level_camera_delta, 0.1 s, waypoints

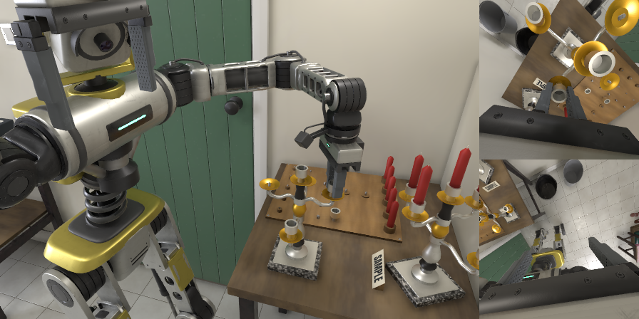R -143 116 349, 0 100 0, -46 0 -89, 110. L 191 424 609, 0 100 0, -11 0 99, 26. Base. Camera 648, -2 50 87, 100 3 0

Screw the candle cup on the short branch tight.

R500500500 L500501500500530500493 B500500500
